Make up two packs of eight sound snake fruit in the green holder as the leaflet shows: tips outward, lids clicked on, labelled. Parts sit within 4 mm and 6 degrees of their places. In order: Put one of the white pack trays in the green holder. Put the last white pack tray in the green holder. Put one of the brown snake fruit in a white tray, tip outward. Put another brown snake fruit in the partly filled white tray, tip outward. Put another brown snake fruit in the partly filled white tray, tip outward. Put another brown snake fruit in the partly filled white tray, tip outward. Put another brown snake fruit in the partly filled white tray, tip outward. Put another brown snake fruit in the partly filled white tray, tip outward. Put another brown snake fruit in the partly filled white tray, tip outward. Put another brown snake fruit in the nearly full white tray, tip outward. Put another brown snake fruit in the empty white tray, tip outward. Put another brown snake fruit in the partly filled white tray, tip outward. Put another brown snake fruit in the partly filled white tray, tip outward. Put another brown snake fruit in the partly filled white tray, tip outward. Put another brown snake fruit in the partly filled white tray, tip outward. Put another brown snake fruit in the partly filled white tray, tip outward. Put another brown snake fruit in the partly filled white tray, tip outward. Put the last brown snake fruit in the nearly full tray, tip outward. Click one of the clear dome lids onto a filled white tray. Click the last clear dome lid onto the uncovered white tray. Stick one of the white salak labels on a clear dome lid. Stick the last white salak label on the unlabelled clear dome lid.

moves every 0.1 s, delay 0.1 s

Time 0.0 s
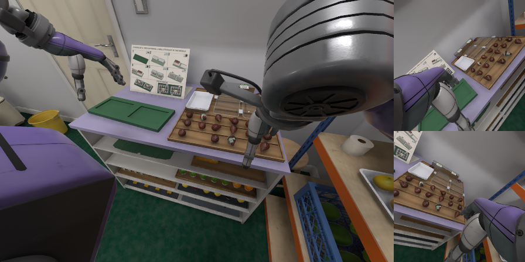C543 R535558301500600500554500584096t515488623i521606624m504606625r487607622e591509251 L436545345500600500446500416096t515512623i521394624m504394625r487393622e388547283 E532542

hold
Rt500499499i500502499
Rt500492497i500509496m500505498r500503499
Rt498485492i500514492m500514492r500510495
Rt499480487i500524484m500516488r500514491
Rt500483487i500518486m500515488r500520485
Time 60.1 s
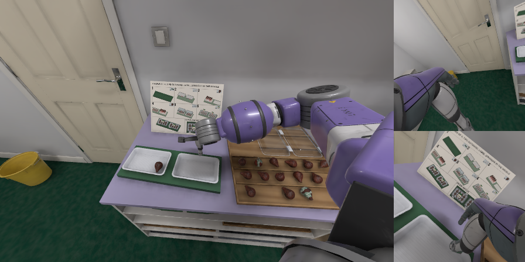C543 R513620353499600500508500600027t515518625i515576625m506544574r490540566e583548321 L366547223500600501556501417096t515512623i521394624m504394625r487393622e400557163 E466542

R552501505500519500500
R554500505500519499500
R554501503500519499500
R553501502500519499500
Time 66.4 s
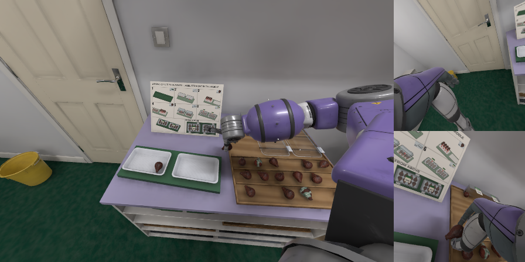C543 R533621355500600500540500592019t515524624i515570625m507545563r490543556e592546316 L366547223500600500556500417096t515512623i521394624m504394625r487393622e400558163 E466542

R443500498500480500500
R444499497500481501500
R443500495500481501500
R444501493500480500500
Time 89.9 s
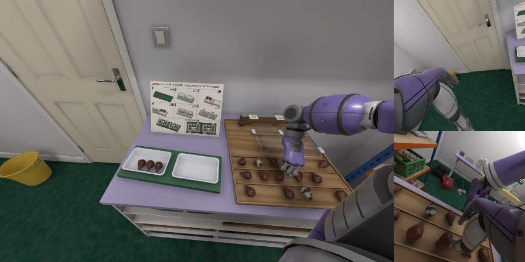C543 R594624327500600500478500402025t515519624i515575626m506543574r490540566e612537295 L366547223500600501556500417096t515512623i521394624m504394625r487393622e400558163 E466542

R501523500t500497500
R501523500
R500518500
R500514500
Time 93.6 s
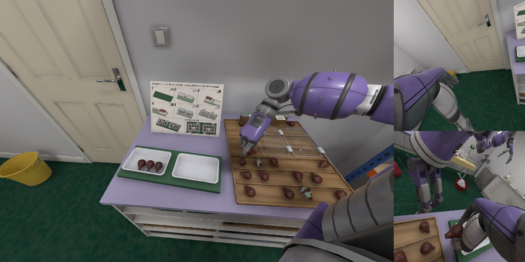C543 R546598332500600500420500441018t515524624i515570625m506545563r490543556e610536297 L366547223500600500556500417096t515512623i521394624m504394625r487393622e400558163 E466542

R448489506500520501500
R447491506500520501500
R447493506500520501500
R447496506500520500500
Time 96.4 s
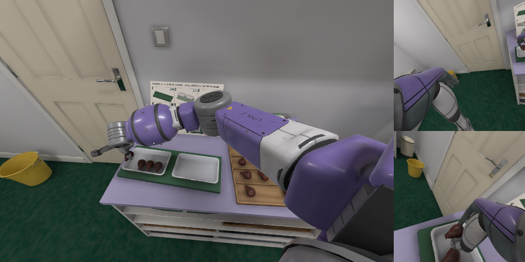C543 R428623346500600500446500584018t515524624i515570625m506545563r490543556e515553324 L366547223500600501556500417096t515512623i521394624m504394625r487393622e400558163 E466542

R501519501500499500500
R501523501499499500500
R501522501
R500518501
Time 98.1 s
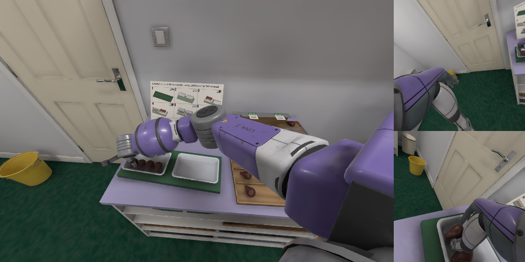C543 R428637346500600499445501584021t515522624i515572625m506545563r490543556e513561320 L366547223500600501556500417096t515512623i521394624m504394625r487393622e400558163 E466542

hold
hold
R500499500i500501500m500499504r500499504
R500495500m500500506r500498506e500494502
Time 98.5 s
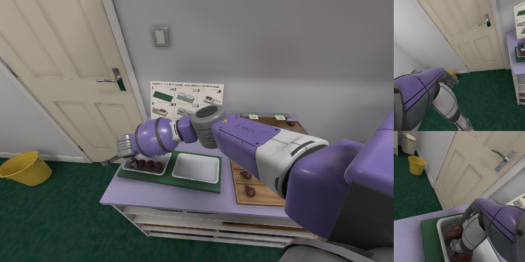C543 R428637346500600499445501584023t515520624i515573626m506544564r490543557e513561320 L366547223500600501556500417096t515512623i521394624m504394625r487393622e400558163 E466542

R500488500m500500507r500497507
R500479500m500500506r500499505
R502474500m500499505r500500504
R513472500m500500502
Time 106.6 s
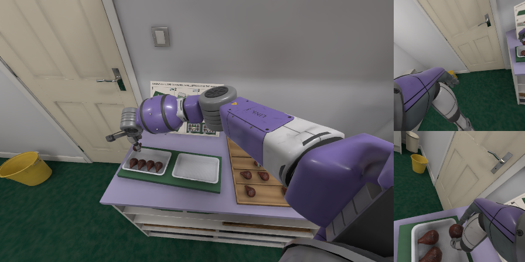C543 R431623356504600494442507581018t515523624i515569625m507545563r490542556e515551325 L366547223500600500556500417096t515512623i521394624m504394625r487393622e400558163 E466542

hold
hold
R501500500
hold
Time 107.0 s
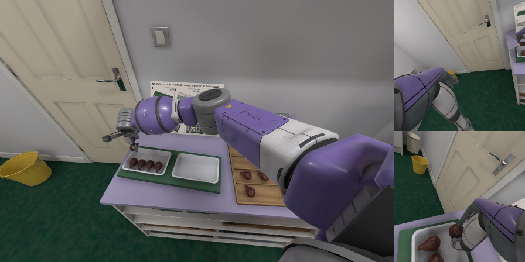C543 R430623357504600495442507581018t515523624i515569625m507545563r490542556e514552324 L366547223500600500556500417096t515512623i521394624m504394625r487393622e400558163 E466542

Re502509498
Rt499510498r499501500e504519496
Re504523495
R500500500e503523494
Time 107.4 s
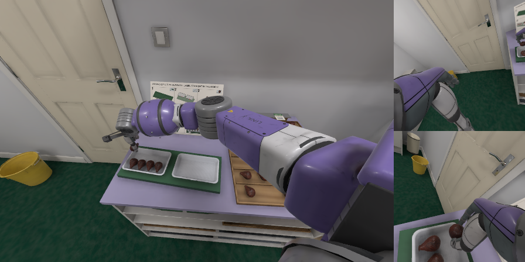C543 R430623357504600494442507581018t515523624i515569625m507545563r489543556e515558323 L366547223500600500556500417096t515512623i521394624m504394625r487393622e400558163 E466542

Re501523492
Re500523490
Re498522489
Re497521488
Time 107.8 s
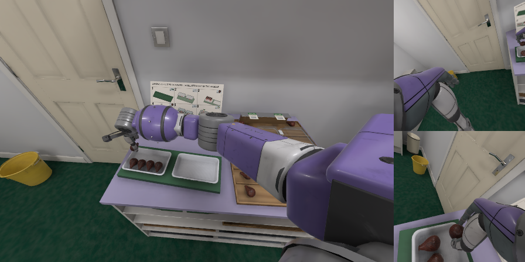C543 R430623357504600494442507581018t514523624i515569625m507545563r489543556e515568319 L366547223500600501556500417096t515512623i521394624m504394625r487393622e400558163 E466542

Re496520487
Re494520485
R500500500e493519484
Rt502510498e493516485
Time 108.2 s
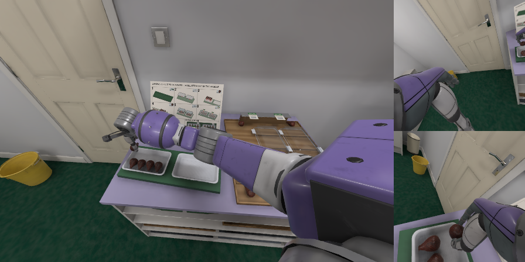C543 R430623357504600494442507581018t514523624i515569625m507545563r489543556e513576313 L366547223500600501556500417096t515512623i521394624m504394625r487393622e400558163 E466542

hold
R500500500
hold
hold
R500510500501500500500
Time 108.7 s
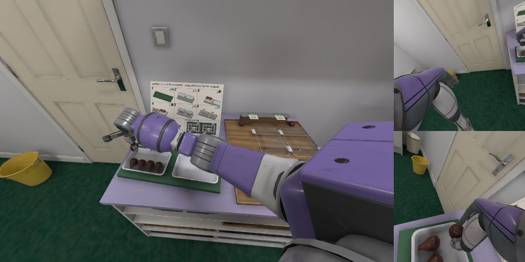C543 R430623357504600495442507581018t515523624i515569625m507545563r489543556e512578311 L366547223500600501556500417096t515512623i521394624m504394625r487393622e400558163 E466542

R500520500
R500525500502499499500
R499521500
R500518500
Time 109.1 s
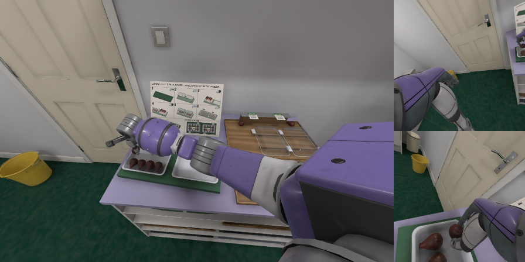C543 R430630357505600497441506581018t515523624i515569625m507545563r489543556e511580308 L366547223500600500556500417096t515512623i521394624m504394625r487393622e400558163 E466542

R500514500
R500511500
R500509500
R500506499
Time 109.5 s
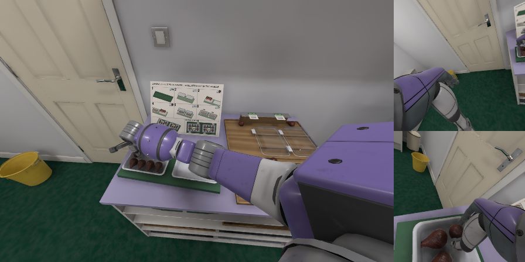C543 R430636357505600497441505581018t515523624i515569625m507545563r489543556e511581307 L366547223500600501556500417096t515512623i521394624m504394625r487393622e400558163 E466542

R500502500
hold
hold
Rt500508498i501492498
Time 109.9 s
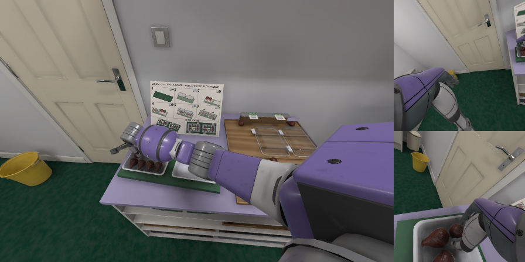C543 R430637357505600497441505580019t515523624i515570626m507545563r489543556e511581307 L366547223500600501556500417096t515512623i521394624m504394625r487393622e400558163 E466542

Rt500503500i500497500
Rt500499500i500501500
Rt500499500i500501500
Rt500498500i500502500
Rt500498500i500502500
Rt500498500i500502500
hold
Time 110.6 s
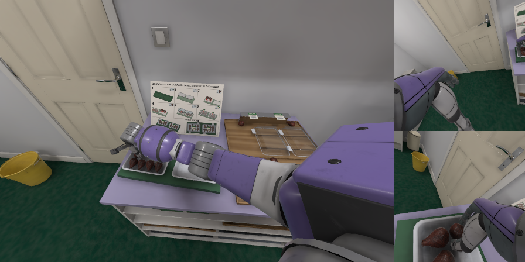C543 R430637357505600497441505580023t515520624i515572626m507545563r489543556e511581307 L366547223500600501556500417096t515512623i521394624m504394625r487393622e400558163 E466542

R500499500i500501500m500499505r500498504
R500494500m500499506r500499505
R500488500m500500506r501499505
R499479500m500500506r501499505
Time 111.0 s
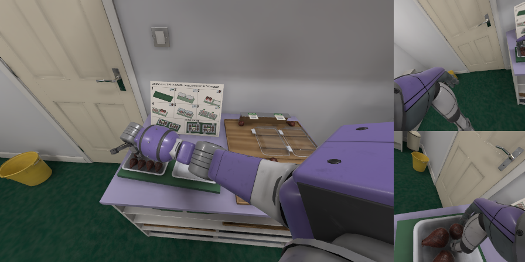C543 R430636357505600497441505581024t515519624i515574626m507544568r489542560e511581308 L366547223500600501556500417096t515512623i521394624m504394625r487393622e400558163 E466542

R501472501m500500505r500499505
R509465502500499500500r500499504
R521462502m500500502
R533464503500499500500
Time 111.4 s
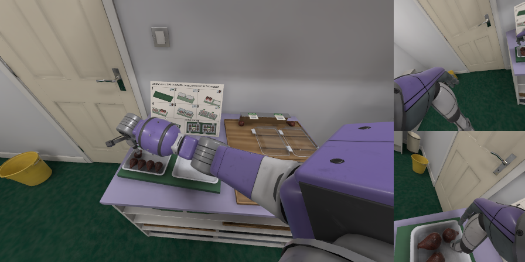C543 R433623358504600497440505580024t515519624i515574626m507544573r490541565e517580311 L366547223500600501556500417096t515512623i521394624m504394625r487393622e400558163 E466542

R543467504500498500500
R548470504499497500500
R549472503499497499500
R550474502499496499500
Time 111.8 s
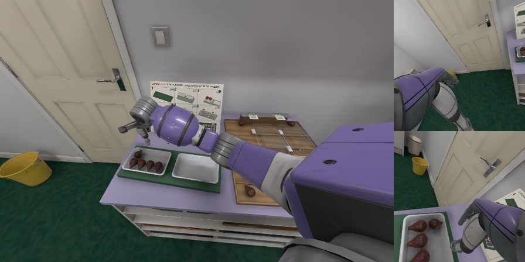C543 R450609359504600498438504578024t515519624i515574626m507543574r490541566e534581316 L366547223500600501556500417096t515512623i521394624m504394625r487393622e400558163 E466542

R552476501499495499500e547494509
R552479500499495499500e549492506
R554481498499495499500
R554484497499494500500
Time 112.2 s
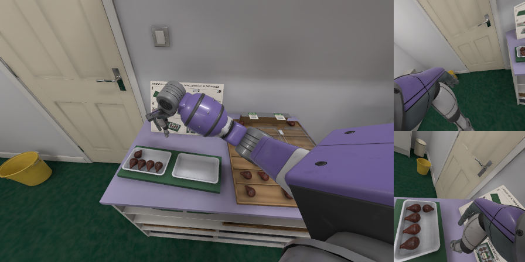C543 R472599359505600498433504574024t515519624i515574626m507543574r490541566e555578318 L366547223500600501556501417096t515512623i521394624m504394625r487393622e400558163 E466542

R554487496498494500500
R555490494498493500500
R556494493499492499500
R555498491499492499500
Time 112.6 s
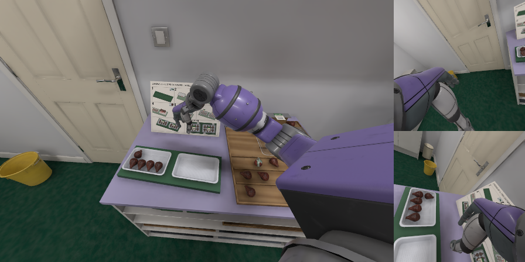C543 R496594356505600498426505567024t515519624i515574626m507543574r490541566e578573314 L366547223500600501556501417096t515512623i521394624m504394625r487393622e400558163 E466542

R554500490499493500500
R548503490499493500500
R542504490499493500500
R537506490499493500500e530487474
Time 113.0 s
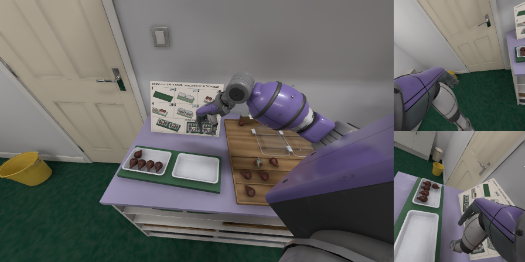C543 R517594352505600498419505558024t515519624i515574626m507543574r490541566e600560303 L366547223500600501556501417096t515512623i521394624m504394625r487393622e400558163 E466542

R541509488499492499500e520514466
R547514486499491499500e515530458
R551517484499491499500
R551520483499490499500
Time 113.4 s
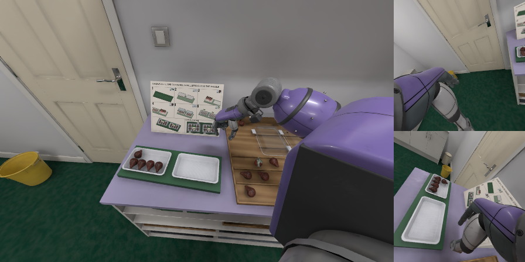C543 R535598346505600498412505548024t515519624i515574626m507543574r490541566e607569286 L366547223500600501556501417096t515512623i521394624m504394625r487393622e400558163 E466542

R550523481499489499500
R547526481499489499500
R546528480499489498500
R545530479499488498500
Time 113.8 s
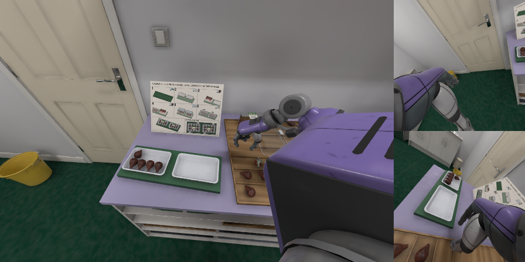C543 R555608338506600499406506534024t515519624i515574626m507543574r490541566e609576269 L366547223500600501556501417096t515512623i521394624m504394625r487393622e400558163 E466542

R543531479499488499500
R539530480499488499500
R532525483499490499500
R521518488499493499500
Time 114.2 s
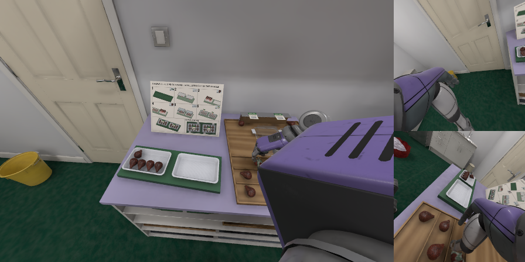C543 R573620330507600500402507517024t515519624i515574626m507543574r490541566e610577258 L366547223500600501556501417096t515512623i521394624m504394625r487393622e400558163 E466542

R510509494
hold
hold
R500500500
R500502500t500498500i500503500
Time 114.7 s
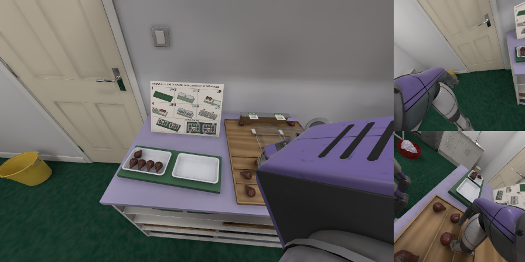C543 R577623327508600499401508512024t515519624i515574626m507543574r490541566e610577257 L366547223500600501556500417096t515512623i521394624m504394625r487393622e400558163 E466542

R500510500t500496500i500504500
R500518501
R501523501t500498500
R501524501500499500500
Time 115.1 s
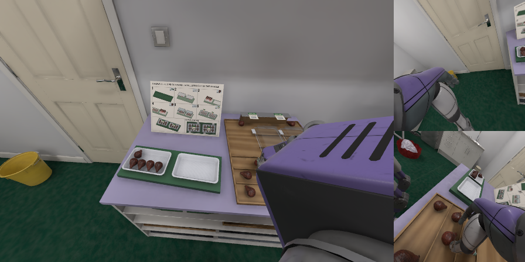C543 R577628328508600499401508512029t515516624i515577626m507544574r490541566e609579257 L366547223500600501556500417096t515512623i521394624m504394625r487393622e400557163 E466542

R500521500
R500516500500500500500
R500512500
R500511500
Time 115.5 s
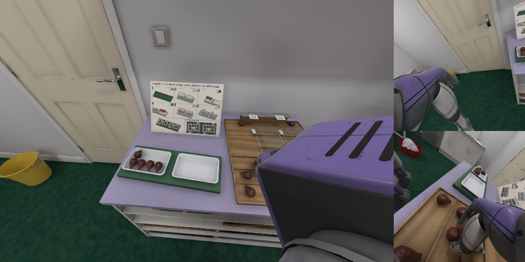C543 R577637328508600499401508512029t515516624i515578626m507544574r490541566e608581257 L366547223500600501556500417096t515512623i521394624m504394625r487393622e400557163 E466542

hold
R500502500
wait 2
Rt500505500i500494500
hold
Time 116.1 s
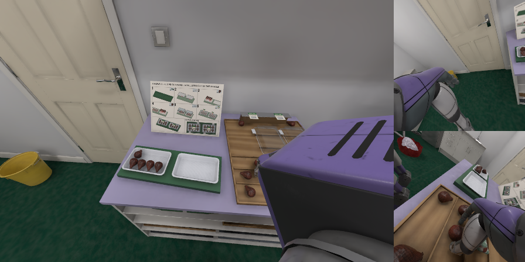C543 R577639328508600499401508512029t515516624i515578626m507544574r490541566e607581257 L366547223500600501556500417096t515512623i521394624m504394625r487393622e400558163 E466542

Rt500505500i500494500
Rt500504500i500494500
Rt500504500i500494500
Rt500501500i500497500
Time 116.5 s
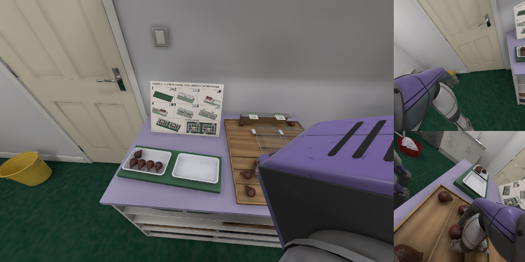C543 R577639328508600499401508512021t515521624i515571626m507544574r490541566e607581257 L366547223500600501556500417096t515512623i521394624m504394625r487393622e400558163 E466542

Rt501505499i501494498m500500499r500500499
Rt501510498i502490497m500500497r500500497
R500497500t501512498i502489497
R500490500t500512498i501489498m500500497r500500497
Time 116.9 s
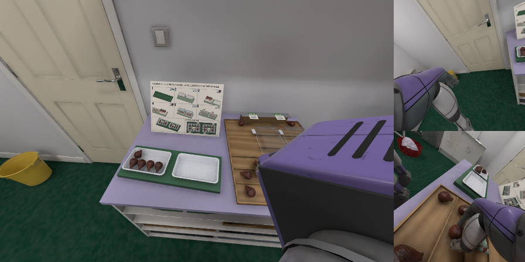C543 R577639328508600499401508512020t515521624i515569625m507544572r490541564e607581257 L366547223500600501556500417096t515512623i521394624m504394625r487393622e400558163 E466542

R500480500m500500497r500500497
R499470500m500500497
R493465502500501500500m500500497r500500497
R481465504500503500500
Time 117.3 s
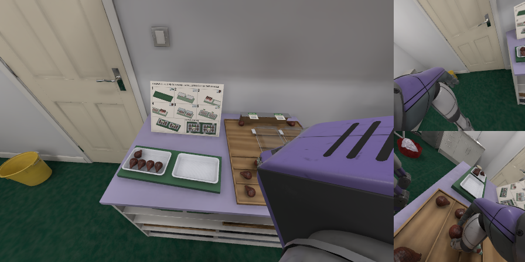C543 R577629328508600499401508512019t515522624i515569625m507544568r490541560e609578257 L366547223500600501556500417096t515512623i521394624m504394625r487393622e400557163 E466542

R467469507500506500500t501511498m500500497r500501497
R455475509500508500500
R450481510500509501500m500500497r500501498
R449484510500509501500
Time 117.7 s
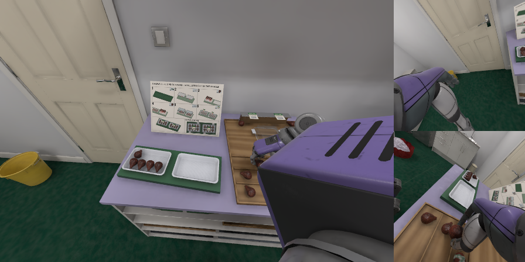C543 R561617331508600498403508521019t515522624i515569625m507544565r490542557e609578264 L366547223500600500556500417096t515512623i521394624m504394625r487393622e400557163 E466542

R447485510500509501500
R446487510500510501500m500501499r500501499
R446489510500510501500
R445491511500510501500e483498541
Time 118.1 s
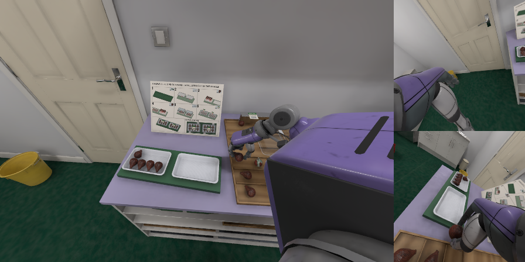C543 R539611335507600497407508535019t515522624i515569625m507544563r490542556e606576280 L366547223500600500556500417096t515512623i521394624m504394625r487393622e400557163 E466542

R446493511501509501500e477501541
R445494511501509500500e469506540
R446497511500509501500e461514535
R444499512500510501500e452521530
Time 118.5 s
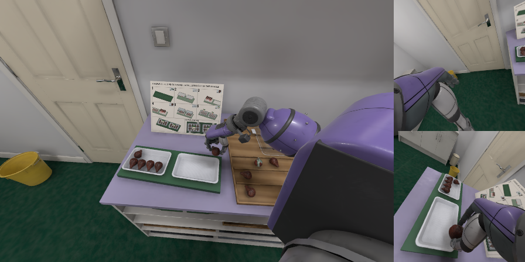C543 R516608340507600496412508547019t515522624i515569625m507545563r490543556e593579297 L366547223500600500556500417096t515512623i521394624m504394625r487393622e400558163 E466542

R445502511500509501500
R444502511501509501500
R445505510501509500500
R444507510501509500500
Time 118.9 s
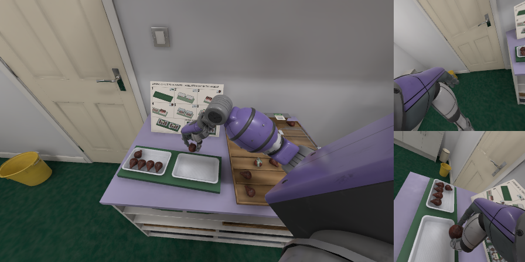C543 R492609345506600495420508559019t515522624i515569625m507545563r490543556e570587306 L366547223500600500556500417096t515512623i521394624m504394625r487393622e400558163 E466542

R445509510501509500500
R446511510501509500500
R446513510501509501500
R446515510500509501500
